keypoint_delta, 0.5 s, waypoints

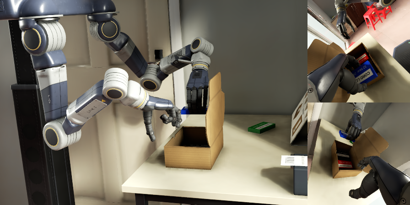R 6 351 1213, 21 97 16, 78 -26 56, 76, tips 15 1 124, 24 93 125, 6 92 125, -10 40 67, -22 39 60. L 125 351 1472, 0 100 0, 30 0 95, 52, tips 15 -12 124, 21 -79 125, 4 -79 125, -13 -80 121, -27 -75 110. Base. Camera 498, -2 21 98, 100 7 0

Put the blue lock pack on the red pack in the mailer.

R500500499496502498503499503t500500500i500500500m500500500r500500500l500500500 L475509353494501486503500515t500478497i500513499m500507499r500502501l500500500 B500500500
